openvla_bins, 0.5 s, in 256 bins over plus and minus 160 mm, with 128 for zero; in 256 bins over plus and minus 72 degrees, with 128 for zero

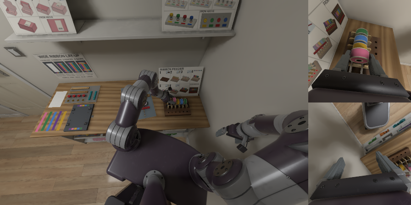R 418 199 586, 0 51 86, -93 -31 18, 94. L 177 -23 950, 77 29 57, 7 85 -52, 54. Base. Head 21 59. Camera 913, 0 -51 -86

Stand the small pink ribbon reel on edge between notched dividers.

128 128 128 128 128 128 255 128 135 140 128 131 126 121 128 128 128 128 128
